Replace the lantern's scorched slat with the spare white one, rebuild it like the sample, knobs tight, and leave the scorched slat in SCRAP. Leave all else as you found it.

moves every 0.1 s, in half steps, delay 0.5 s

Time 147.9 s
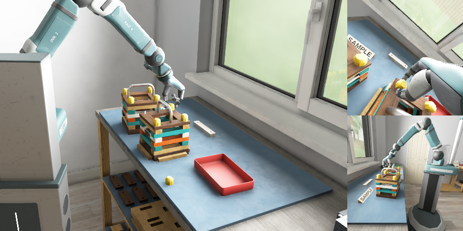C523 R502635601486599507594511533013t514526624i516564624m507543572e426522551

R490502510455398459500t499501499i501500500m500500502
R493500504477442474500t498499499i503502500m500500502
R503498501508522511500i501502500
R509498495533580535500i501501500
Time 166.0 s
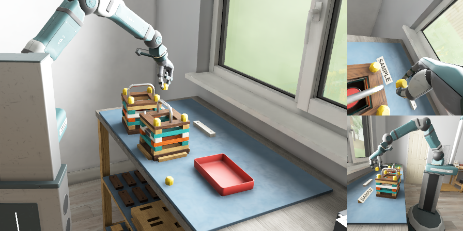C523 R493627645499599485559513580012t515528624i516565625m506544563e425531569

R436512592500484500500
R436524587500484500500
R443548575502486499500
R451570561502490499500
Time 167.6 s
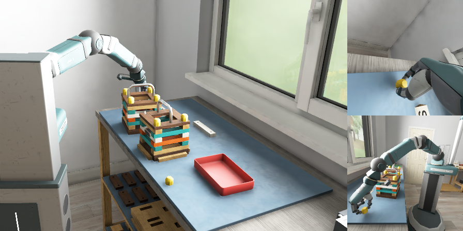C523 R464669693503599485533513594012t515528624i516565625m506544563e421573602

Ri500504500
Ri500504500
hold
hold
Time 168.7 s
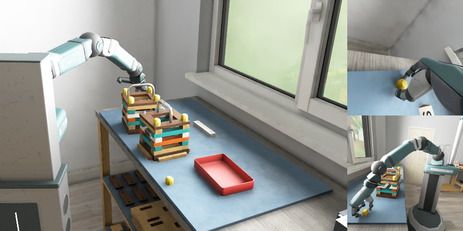C523 R464672693503599486533513594021t515522624i516571625m506544563e422575602

R500480500
R500456500
R500428500t500499500i499500500m500500504
R502410499m500499506
R504400498i499501500m500500506
R510400492500502500500t501502500i500499500m500500508
R527410474499504498500t501501500
R544426455499504498500t500501500
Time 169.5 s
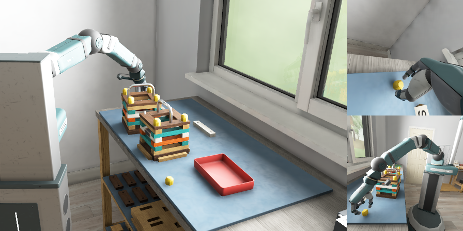C523 R464665693503599486533513594021t515522624i516572625m506544563e421572602

R558450439500506496500
R565472428500506496500
R567484422497506495500
R565488419497506495500
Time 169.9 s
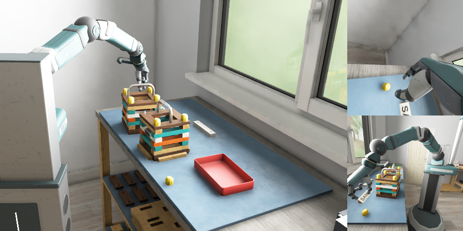C523 R465644692503599486534512593021t515522624i515572625m506543571e420560598

R563490415497508495500
R560488414497508495500
R557488412497508495500
R556488410497508495500
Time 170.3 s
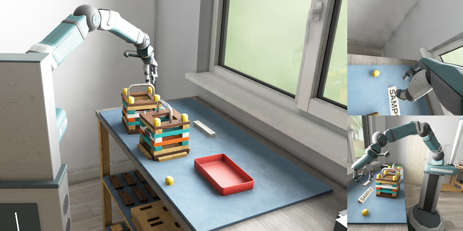C523 R478635678506599486538511592020t515522624i515571625m506544574e423548589

R552488408497508495500
R549488407497508495500
R546488404495508496500
R542488402495508496500
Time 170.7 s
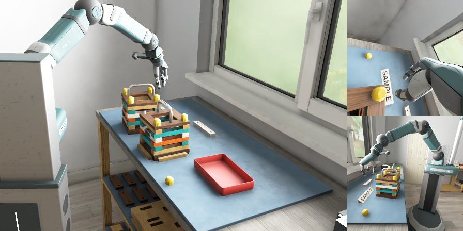C523 R491632660509598484543511590020t515522624i515571625m506544574e426541580

R539488401497508495500
R535486401497508495500
R531486399495508496500
R528488398495508496500
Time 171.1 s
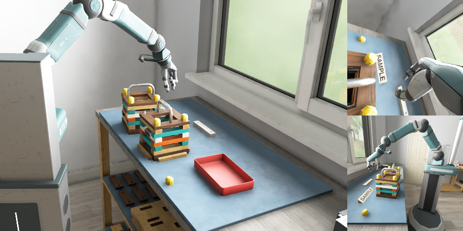C523 R502630641512598482549510587020t515522624i515571625m506544574e428534571

R523488396495508496500
R520488395495508496500
R516486396495508496500
R511486396495508496500
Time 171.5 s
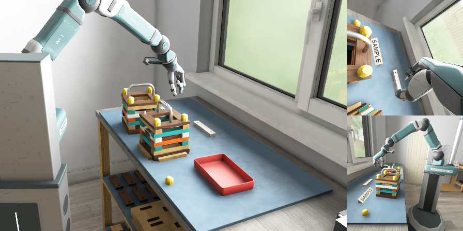C523 R509627620514597479555510583020t515522624i515571625m506544574e428528561

R507488396494508497500
R503494405494508497500
R502512437
R502528471497502499500
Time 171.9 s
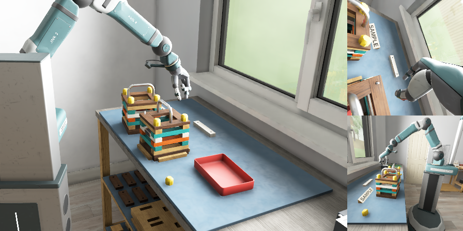C523 R514624598516595475560511579020t515522624i515571625m506544574e427523552

R503524489
hold
R499500498
hold
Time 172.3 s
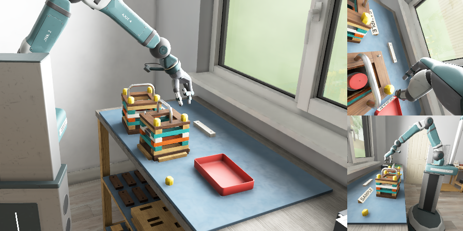C523 R515623578518594470565512575020t515522624i515571625m506544574e423518543

R501502502503504501500
R504504498514524508500
R504506495525546516500
R506508494529558520500
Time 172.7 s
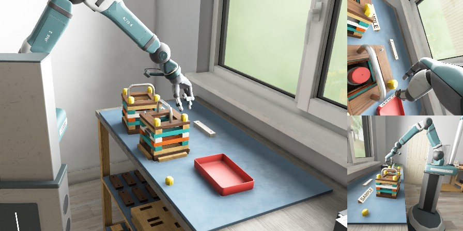C523 R515626576517594469565512575020t515522624i515571625m506544574e424519543

R506510494531560519500t500501500
R505512493531560515500t500506499i500495499
R502514492532560512500t500501500i500499500
R500518491534560509500t501506499i501494499m500500499
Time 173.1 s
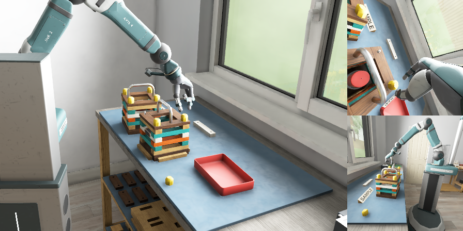C523 R515627576510596474574510567020t515522624i515571625m506544574e425519543

R499524489536560503500t500498500i500501500m500500501
R499526489538560502500
R498524492535554501500t500503501i499497501
R499514494523534501500t500509501i500491501
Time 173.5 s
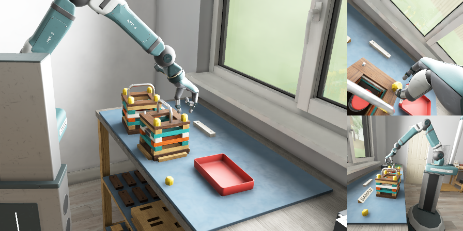C523 R515630575490599498595510531016t515525624i515569625m506544574e428521542

Rt501508499i501493499m500500499
Rt502518494i503485494m500500497
Rt503529488i504474488
Rt503531486i504473487m500500497
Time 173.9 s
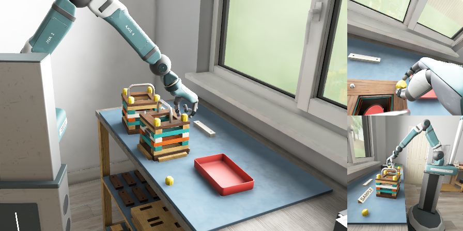C523 R515635575492596528599511489016t515525624i516569625m507543574e429521541

Rt503534486i505471487m500500497
Rm500500497
Rm500500497
Rm500500497
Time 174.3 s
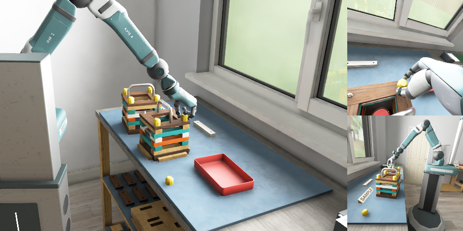C523 R515636575495593535597512480011t516528625i516564625m507544573e429521541

R503498501497496499500
R504496503483476502500t504533486m500500497
R504496507470454503500
R505496509463442500500m500500497
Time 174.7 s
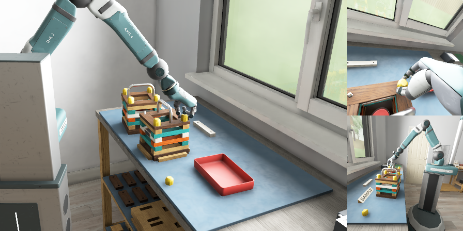C523 R515636575495593535597512480010t516529624i517564625m507544569e429521541

R503496510464438497500
R501498511465436494500
R500498509467436490500m500501499
R498498508467436486500
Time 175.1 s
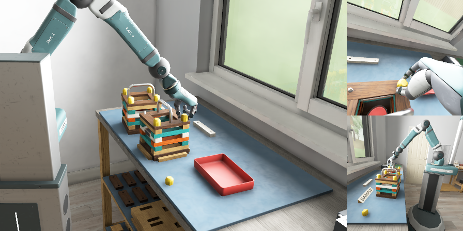C523 R515636575491596527599512491010t516529624i518563625m507544566e430522541

R498500508470436482500t501526491i502478492
R495500507470438478500t500509498i500492498
R496500505475450479500t500499500i500501500m500499501
R503500501503504501500t499497500i499503500
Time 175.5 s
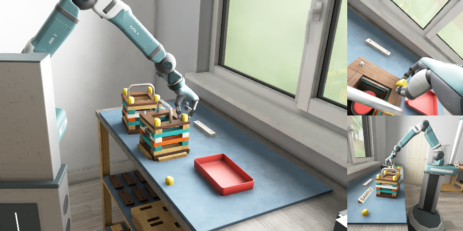C523 R515636575489599496594512532010t517529624i518563625m507544563e431523543

R509500495531564524500t498497500i500504500
R510500490548594529500
R505498488553602521500t498502500i498497501m500500511
R499498487559602511500t498509498i498497499m500500510
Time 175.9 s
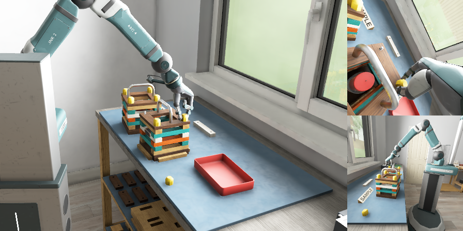C523 R515636576510596473573511567011t518528625i518564625m507545563e430522544

R498500488554586502500t500522494i500484495m500500506
R501502497511516499500t503532488i504474489m500500498
R504498507465444499500t505533487i505472488
R502498512444406494500i504472487m500500497
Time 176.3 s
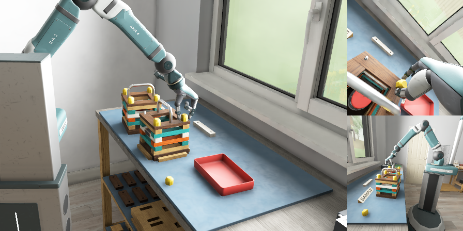C523 R515636575489599497595511530017t517524625i518567625m507544564e431523543

R499498514444396485500t503525491i501478491
R495500512447396474500t499509498i502493498m500500501
R493500508456412469500t498499500i503501501
R499500503490480494500t497498500i503503501
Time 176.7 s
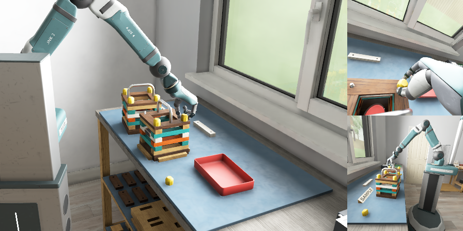C523 R515636575490597521599511499010t515529624i518564625m507543571e430522541

R507498496528554521500
R510500492547592527500i501501500
R506500490553600521500t500502500i497498500m499501504
R499500487559600511500
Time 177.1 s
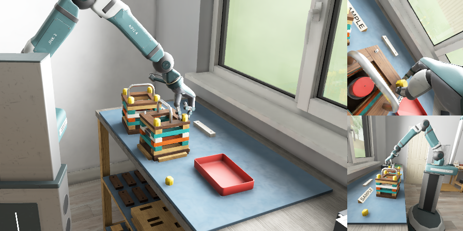C523 R515636576505597477578511562011t517528624i516564624m507543570e430523544

R497500486554586502500t501502500
R500500496512518500500t501508499i500496499
R504500507463444500500t502520494i502483494m500500497
R502500512444406494500t504530488i505472488
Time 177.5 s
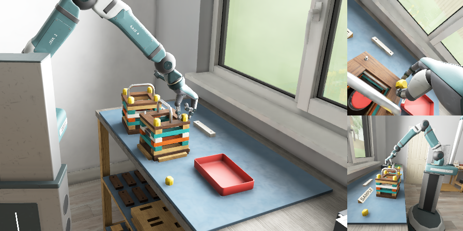C523 R515636575489599498595511530015t514525625i518566625m507543571e431523543

R498498513444398485500t502526491i504477491m500500498
R493500513447396474500t500508498i502493498m500500501
R491500512452404467500t498498501i500503501m500500502
R493500508471440477500t498496500i499505501m500500502
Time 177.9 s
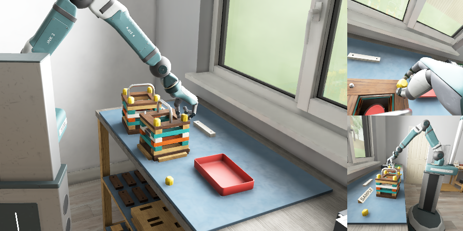C523 R515636575489597521599511499012t515527625i515565625m506544574e430522541

R497500504489480492500t498497500i499505501
Ri500503500
R500500500500500500500
hold
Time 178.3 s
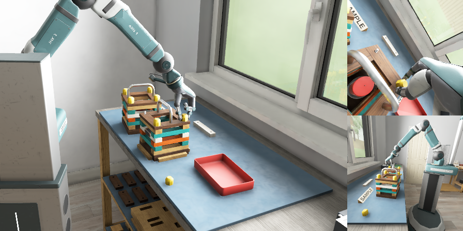C523 R515636575506597476577511563012t517527625i516564625m506544572e430523544

R500500500504506503500
R505498497520542516500
R510498492539580529500
R509498488550598529500i499501500
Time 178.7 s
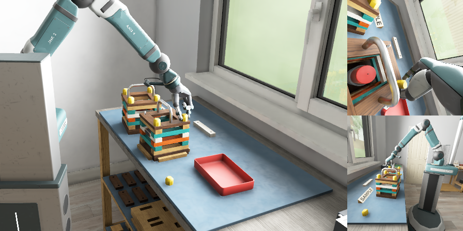C523 R515636576517594469565512575018t515523625i515569625m506544574e429522545

R507498487553602521500t500507500i499495500
R501500486558600509500i500491500
R497502486553586501500t500504500i500495500
R500500496512518500500t501503499i500499500
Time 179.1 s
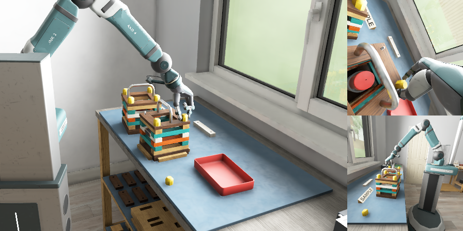C523 R515635576504597477579511561018t515524625i516569625m506544574e430522544

R504498507464444501500t503519495i503484495m500500499
R502498512444406494500t504533487i506469486m500500497
R498498513444398485500t503531489i505472488m500500498
R492500511447398474500t500510498i501492498m500500501
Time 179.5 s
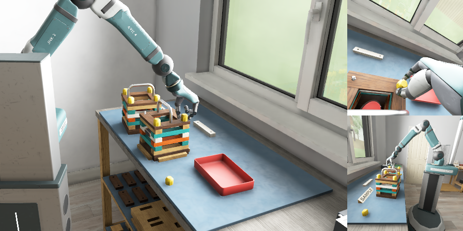C523 R515636575490597523599511497013t514526625i515565626m506544574e430522542

R491500509456412469500t499498500i500503501
R497500504492482493500t498496500i500506501
R507498496528558521500t498494500i500507500
R509500491548594529500
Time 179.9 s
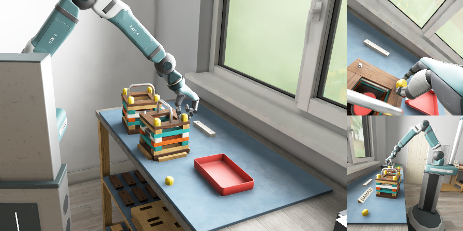C523 R515636575490599496594511533011t516528625i515563625m506544572e431523543

R505500488553602521500t499509499i500493499m500499501
R499500487558600509500t500509499i500494499
R498500488553586501500i500494500
R501500497512518500500t502508498i501493498
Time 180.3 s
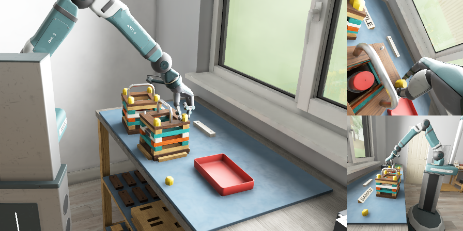C523 R515635575504597477579511560016t516525625i515567626m506544574e430522544

R504498507463444500500t504524492i504478492m500500497
R502498512444406494500t505538483i507464482
R499498514444398485500t503534486i505469486
R493500513447396474500t501511497i501490497m500500501
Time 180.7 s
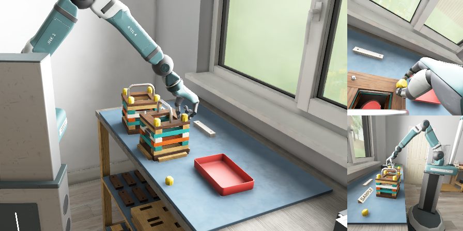C523 R515635575490597523599511496013t514527625i515566625m506543574e430522542

R492500511456412469500t500498500i500503500m500500502
R497500504492482493500t499496500i499505500
R505498497528556521500t499496500i499505500
R509500491548592529500m500500501
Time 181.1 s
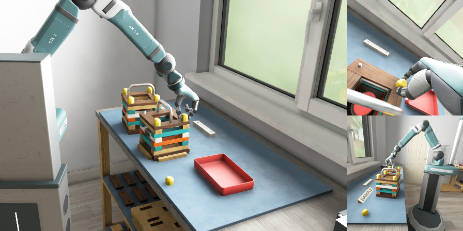C523 R515636575490599496594511532010t515528624i516563625m506543572e431523542

R505500488553602521500t500507500i500496501
R499500487559602511500t500507500i500491501
R498500488554586502500t500507500i500496500
R501500497511516499500t502509498i501492498
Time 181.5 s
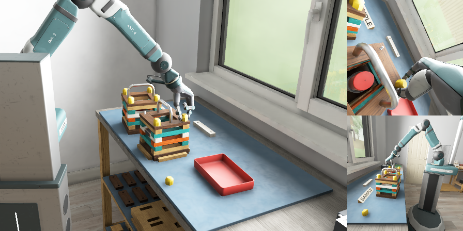C523 R515635575504597478579511560015t515525625i516567625m506543574e430522544

R502500508463442500500t504525492i504477491m500500497
R502498512444408494500t505538483i507464482
R498498513444400485500t503533486i506469485m500500498
R493500513447398474500t500512497i501490497m500500501
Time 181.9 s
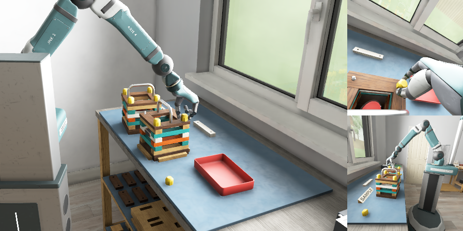C523 R515635575490597523599511496013t514526625i515566626m506543574e430522542

R491500509457412471500t499498500i500503501m500500502
R499500503490482494500t499496500i500505501m500500502
R507498496528556521500t499495500i500507500
R509500491548594529500
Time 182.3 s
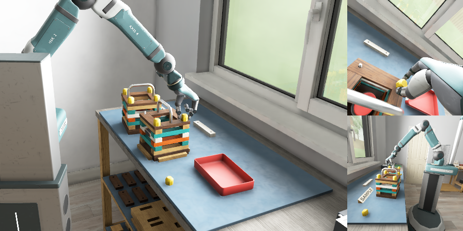C523 R515636575490599496594511533010t516528625i515563625m506543572e431523543

R505500488554602520500t499508500i500494500
R499500487558600509500t500508500i500493500
R497500486552586503500t500508500i500494500
R501500497512518500500t501510498i501491498
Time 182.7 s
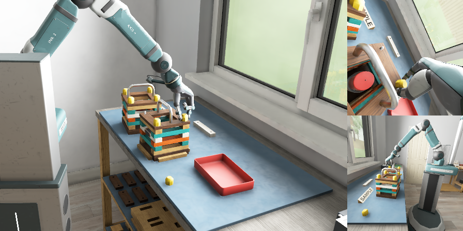C523 R515635575504597477579511560015t516525625i515567626m506543574e430522544

R504500507465444499500t504526491i504475491m500500498
R502498512444406494500t505539482i507463481m500500497
R499498514444398485500t504533486i506469486m500500498
R493500513447396474500t500511497i501490497m500500501
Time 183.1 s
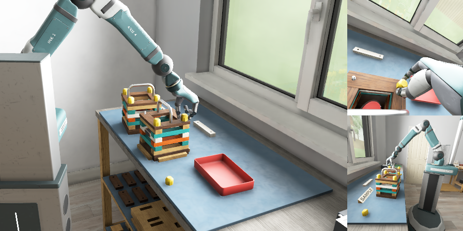C523 R515635575490597523599511497013t514527625i515566626m506543574e430522542

R490500510456412469500t499498501i499503501m500500502
R497498504490482494500t499496500i500505500
R507498496528556521500t499495500i500507500
R509500491548594529500t499495499i500506500
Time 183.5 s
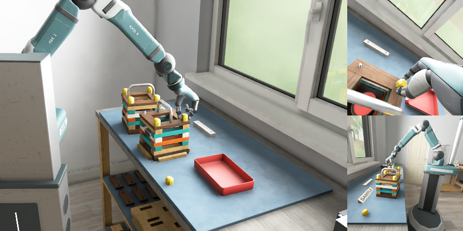C523 R515636575490599496594511533010t515528625i515563625m507543572e431523542

R505500488554602523500t500510499i500495500
R499500487559602511500t501510499i500494500
R497500486554586502500t501508499i500493499
R501500497511518499500t501503499i500497499
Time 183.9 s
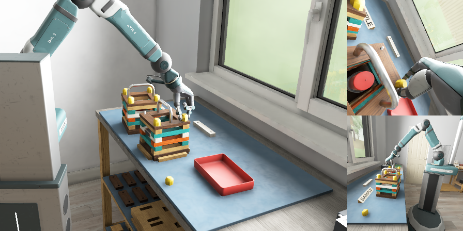C523 R515635575504597477579511561015t515525626i515567626m507543574e429522544

R504500507463444500500t503518494i503482494m500500499
R502498512444406494500t504533486i506468486m500500497
R498498513444398485500t503531488i505471488m500500498
R493500513447398474500t500510498i501491498m500500501
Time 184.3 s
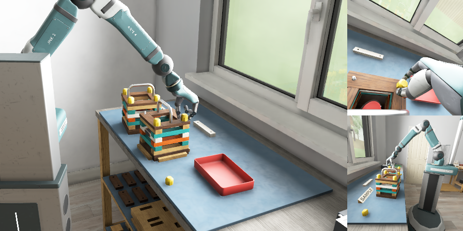C523 R515635575490597523599511496013t514527625i515567626m507543574e430522542

R491500512453406469500t499498500i498503500
R492500507470440478500t499496500i498506500
Rt499496500i499506500
hold
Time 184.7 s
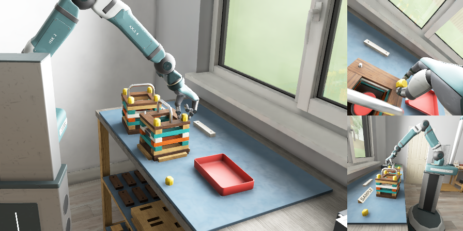C523 R515636575490599496594511533011t515528624i516564625m507544572e431523543

hold
R505500497520542516500
R511498494541582530500t500501500m500500501
R510498490550600529500
